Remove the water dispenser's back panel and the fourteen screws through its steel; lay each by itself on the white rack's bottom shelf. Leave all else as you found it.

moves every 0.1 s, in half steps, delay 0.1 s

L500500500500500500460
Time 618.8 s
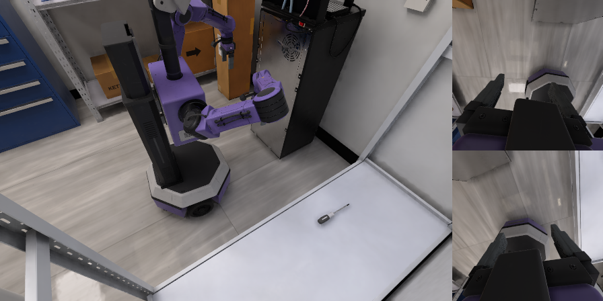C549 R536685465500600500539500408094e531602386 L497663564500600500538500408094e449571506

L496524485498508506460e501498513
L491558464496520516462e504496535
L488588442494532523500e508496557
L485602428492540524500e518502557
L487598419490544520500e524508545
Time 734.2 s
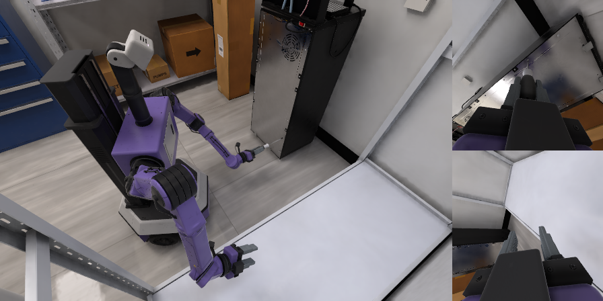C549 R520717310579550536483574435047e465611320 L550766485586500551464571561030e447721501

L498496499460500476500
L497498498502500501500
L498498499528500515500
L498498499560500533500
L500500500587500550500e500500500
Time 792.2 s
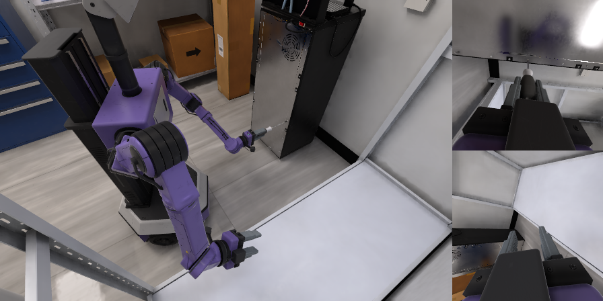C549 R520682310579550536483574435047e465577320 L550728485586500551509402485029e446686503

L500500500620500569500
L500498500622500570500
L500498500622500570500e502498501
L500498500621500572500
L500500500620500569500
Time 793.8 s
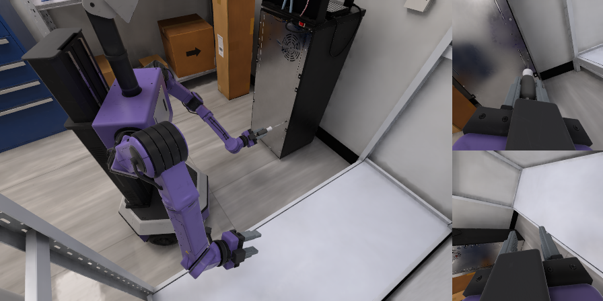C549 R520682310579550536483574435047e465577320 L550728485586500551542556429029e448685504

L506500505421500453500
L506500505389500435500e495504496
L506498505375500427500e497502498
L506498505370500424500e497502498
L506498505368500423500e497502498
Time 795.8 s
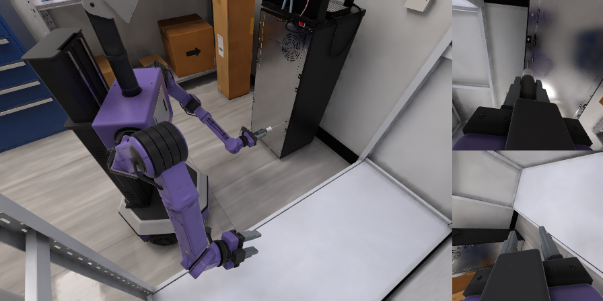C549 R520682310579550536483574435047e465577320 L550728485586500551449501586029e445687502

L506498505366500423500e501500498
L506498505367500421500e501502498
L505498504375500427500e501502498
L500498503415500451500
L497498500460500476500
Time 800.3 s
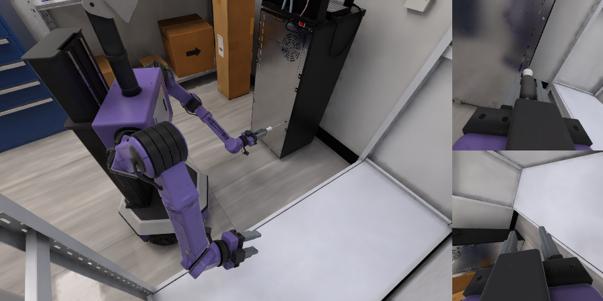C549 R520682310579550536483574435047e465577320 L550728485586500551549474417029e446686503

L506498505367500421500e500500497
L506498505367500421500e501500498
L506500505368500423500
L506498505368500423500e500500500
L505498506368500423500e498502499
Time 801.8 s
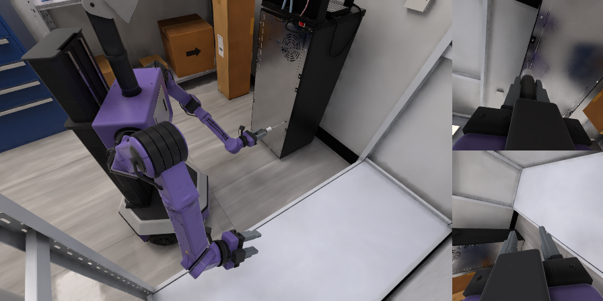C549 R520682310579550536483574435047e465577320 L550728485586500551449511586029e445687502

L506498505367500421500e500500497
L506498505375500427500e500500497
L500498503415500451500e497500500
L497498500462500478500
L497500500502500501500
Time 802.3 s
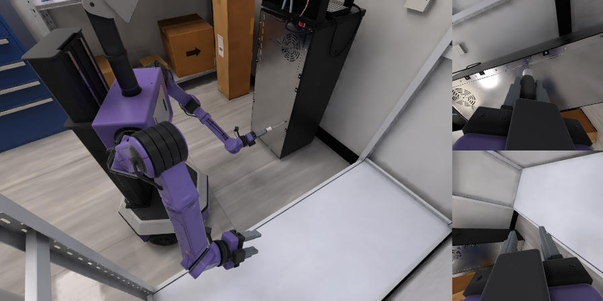C549 R520682310579550536483574435047e465577320 L550728485586500551477589539029e444688501

L497500500528500515500
L498500499559500535500
L498500499587500550500e500502500
L500500500608500563500
L500500500617500567500
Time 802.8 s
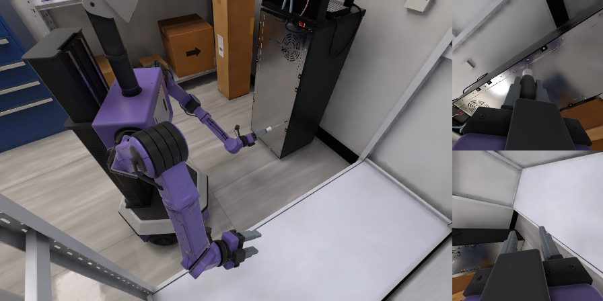C549 R520682310579550536483574435047e465577320 L550728485586500551462567564029e444687502

L500500500620500569500e500500500
L502500501620500569500
L502500501620500569500
L502498501619500571500e500500500
L500498503621500572500
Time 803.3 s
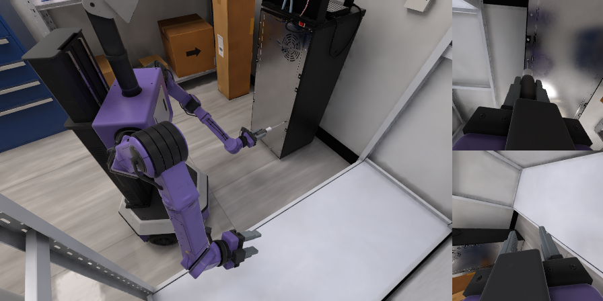C549 R520682310579550536483574435047e465577320 L550728484586500551449489585029e445687502

L499498502622500570500
L499500502622500570500e500500500
L500500500620500569500
L500500500620500569500
L502500501620500569500e501500498
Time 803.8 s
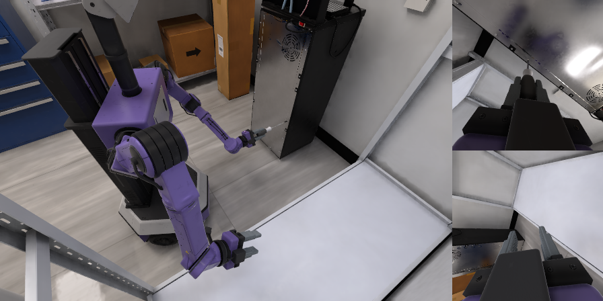C549 R520682310579550536483574435047e465577320 L549728485586500551476412541029e445687503

L500498500620500569500
L500498500622498570500
L500498500622498570500e501500498
L500500500622500570500
L500500500620500569500
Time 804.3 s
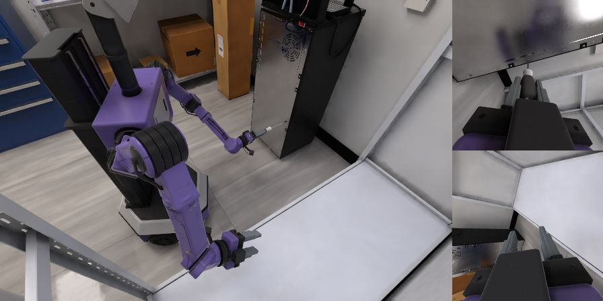C549 R520682310579550536483574435047e465577320 L550728485586500551527415454029e445687503

L500498500620500569500e501500498
L500498500620500569500
L502498501620500569500
L502500501622500570500e501500498
L502500501617500567500
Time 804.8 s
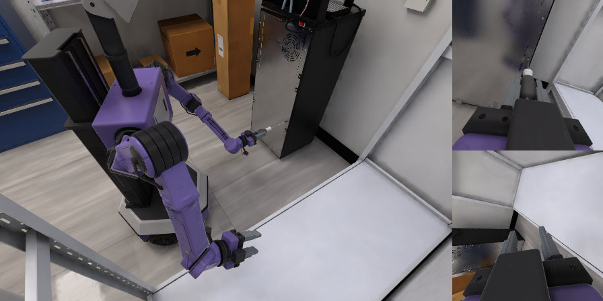C549 R520682310579550536483574435047e465577320 L549728485586500551551494414029e446686503

L503500502596500555500
L506500505570500540500
L505498504540500524500
hold
hold
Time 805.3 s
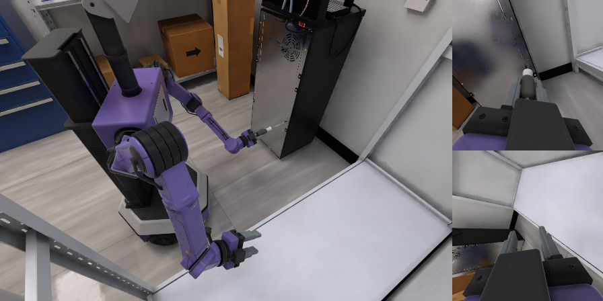C549 R520682310579550536483574435047e465577320 L550728485586500551543554428029e446686503

hold
hold
hold
L505500504460500476500e498502496
L506500505421500453500
L506500505389500435500
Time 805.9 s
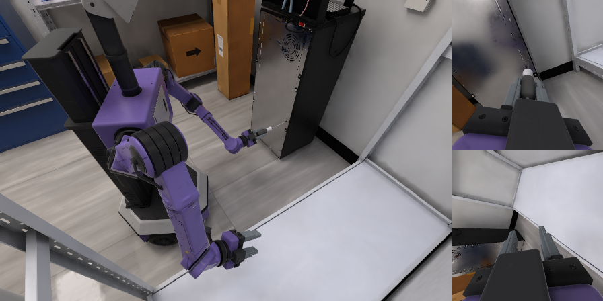C549 R520682310579550536483574435047e465577320 L550728485586500551543553427029e446686503

L506498505375500427500e498502499
L506498505370500424500e497504498
L506498505368500423500e497504498
L506498505367500421500e498502499
L506498505367500421500e498500499
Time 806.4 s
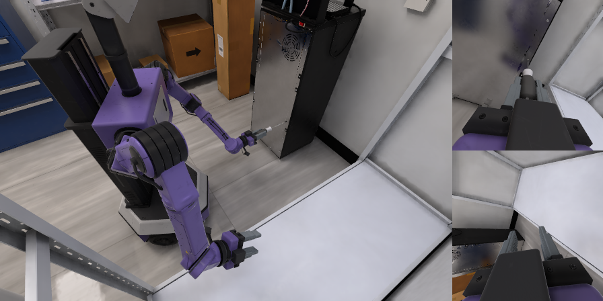C549 R520682310579550536483574435047e465577320 L550728485586500551549474417029e446687502

L506498505367500421500e498500499
L506498505368500423500
L506498505368500423500
L506498505367500421500e500500500
L506498505367500421500e498502499
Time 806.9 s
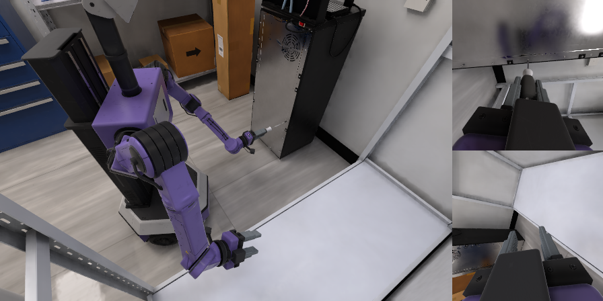C549 R520682310579550536483574435047e465577320 L550728485586500551509402485029e445687502

L506498505367500421500e497502498
L505498506368500423500e498500499
L505498506368500423500
L505498506367500421500e500500500
L506498505367500421500e500502500
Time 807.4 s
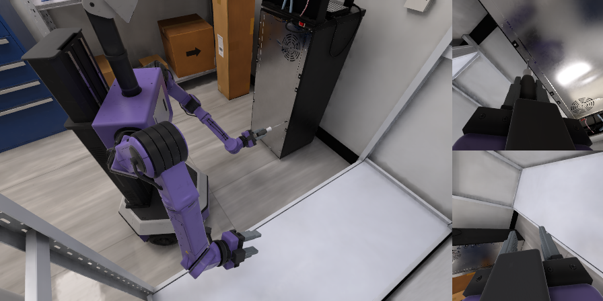C549 R520682310579550536483574435047e465577320 L550728485586500551461434565029e445687502

L506498505367500421500e498502499
L506498505368500423500
L506498505368500423500
L506498505367500421500e500500500
L505498506367500421500e498500499
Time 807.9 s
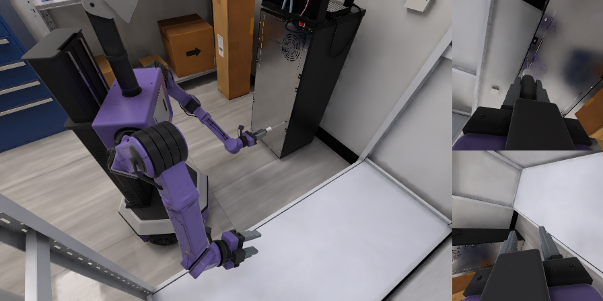C549 R520682310579550536483574435047e465577320 L550728485586500551451531582029e444688502

L505498506375500427500e497502498
L500498503415500451500
L497498500460500476500
L496500499502500501500
L498500499528500515500
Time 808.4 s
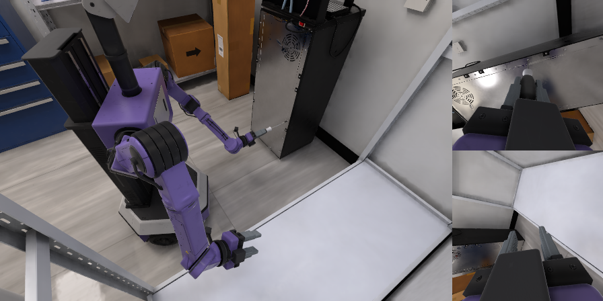C549 R520682310579550536483574435047e465577320 L550728485586500551478590538029e444688501

L498500499560500536500
L500500500587500550500e500500500
L500500500608500563500
L500500500617500567500
L500500500620500569500e500500500
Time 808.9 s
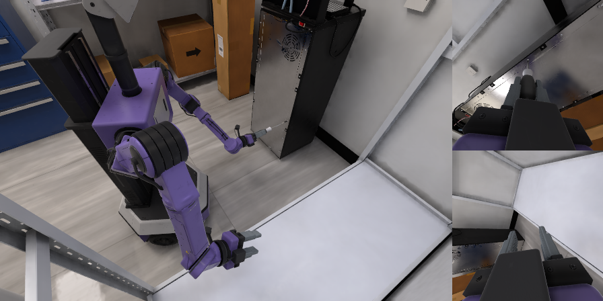C549 R520682310579550536483574435047e465577320 L549728484586500551459560569029e444688502

L500500500619500571500
L499500502619500571500e497502500
L500498500619500571500
L500500503620500569500e500500500
L502500501620500569500
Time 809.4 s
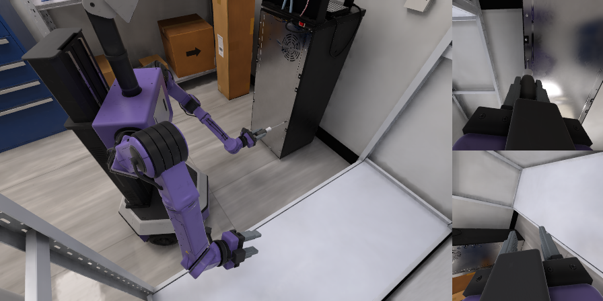C549 R520682310579550536483574435047e465577320 L549728484586500551452470582029e444688502

L500500500622500570500e501500498
L500498500622500570500
L500498500621500572500e500500500
L500498503620500569500
L500500500620500569500e501500498
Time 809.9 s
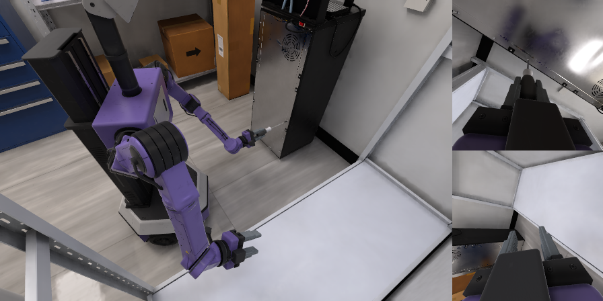C549 R520682310579550536483574435047e465577320 L549728484586500551485405526029e444687502

L500500500620500569500
L500500500622500570500e501500498
L500498500622500570500
L500498500622500570500e500500500
L500498500620500569500
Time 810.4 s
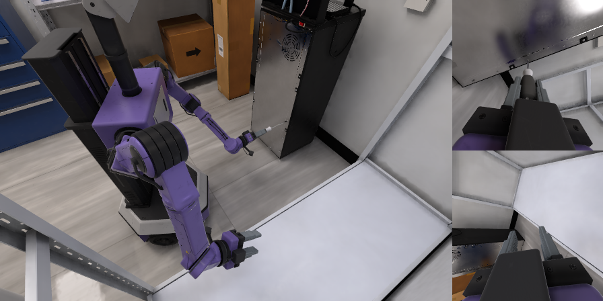C549 R520682310579550536483574435047e465577320 L549728485586500551531421448029e445687502

L500500500620500569500e501502498
L502500501620500569500
L500500500622500570500
L502498501616500569500e503500500
L503498502595500556500
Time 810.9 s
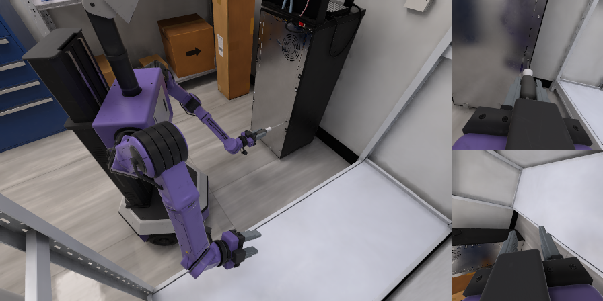C549 R520682310579550536483574435047e465577320 L549728484586500551551504414029e445687503

L506500505570500540500
L505500504541500522500
hold
hold
L503498502502500501500
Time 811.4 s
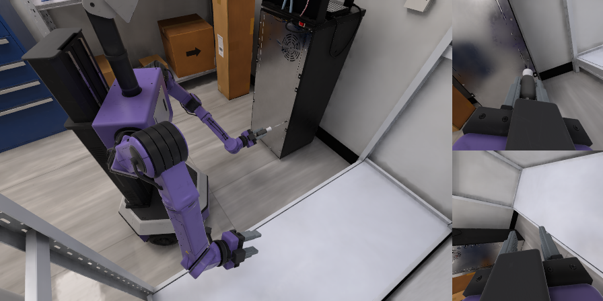C549 R520682310579550536483574435047e465577320 L550728485586500551543555428029e445687503

hold
hold
hold
L505500504460500476500
L506500505421500453500e500502497
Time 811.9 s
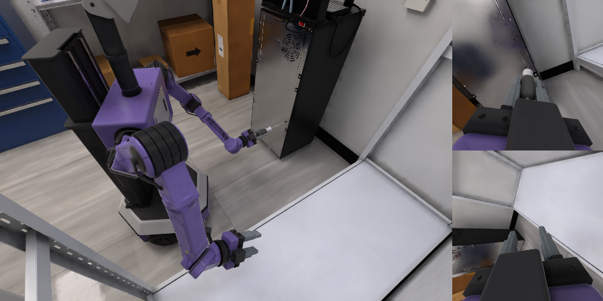C549 R520682310579550536483574435047e465577320 L550728485586500551542556429029e446687503

L506500505387500434500e498502496
L506498505375500427500e498502496
L506498505370500424500e498500499
L506498505368500423500
L506500505367500421500e500500500
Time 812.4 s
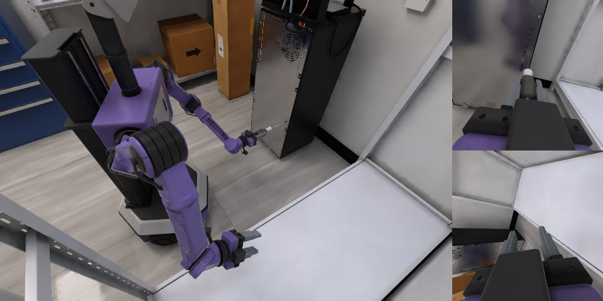C549 R520682310579550536483574435047e465577320 L550728485586500551551484415029e445687502

L505498506367500421500
L505498506367500421500e497502500
L506498505368500423500e497500500
L506498505368500423500e498502499
L506498505368500423500
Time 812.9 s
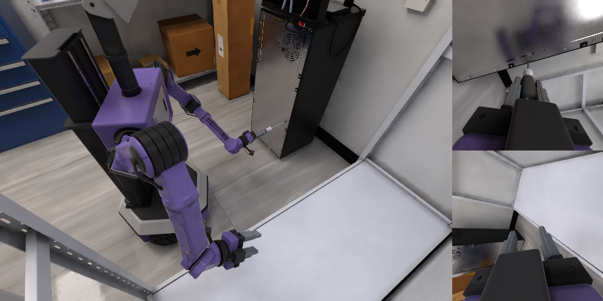C549 R520682310579550536483574435047e465577320 L550728485586500551519407468029e445687502

L505500506367500421500
L505500506367500421500e500500500
L505500506367500421500e498500499
L505498506367500421500e497502498
L506498505368500423500e498500499
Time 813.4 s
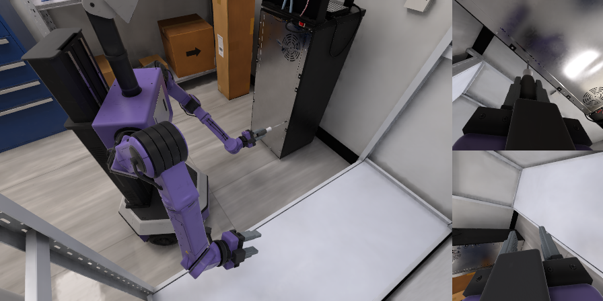C549 R520682310579550536483574435047e465577320 L550728484586500551469421552029e444688502

L506498505368500423500
L506498505368500423500
L506498505367500421500e500500500
L505498506367500421500e498500499
L505500506367500421500e498502499
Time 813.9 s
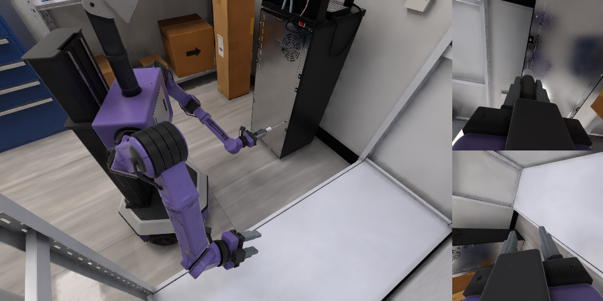C549 R520682310579550536483574435047e465577320 L550728484586500551449501586029e444688501

L506498505368500423500
L506498505375500427500e500500500
L502498501415500451500
L497498500460500476500
L497500500502500501500
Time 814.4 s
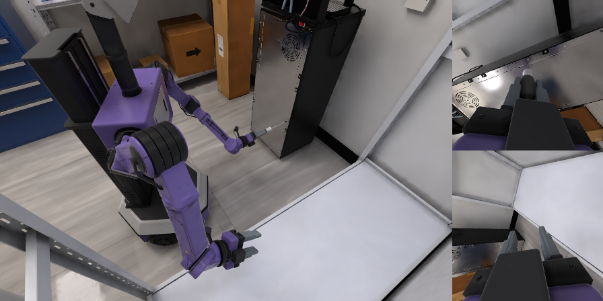C549 R520682310579550536483574435047e465577320 L549728484586500551476588541029e443688501

L497500500528500515500
L498500499560500536500
L500500500587500550500e500500500
L500498500608500563500
L500500500616500569500e498502499
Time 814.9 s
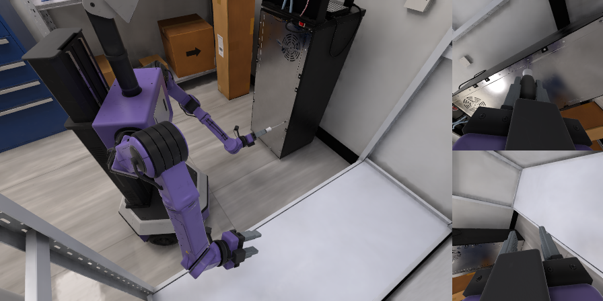C549 R520682310579550536483574435047e465577320 L549728484586500551465573559029e444688502

L500498500619500571500
L502500501620500569500e498500499
L502500501620500569500
L502500501620500569500
L502500501619500571500e500500500
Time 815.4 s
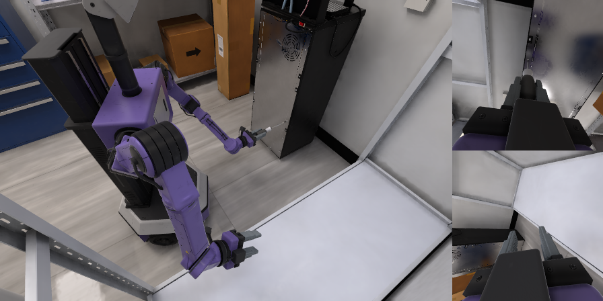C549 R520682310579550536483574435047e465577320 L549728484586500551449488585029e443688502

L499500502620500569500
L497500500622500570500
L497500500622500570500e500500500
L500498500621500572500
L502498501619500571500e498502499
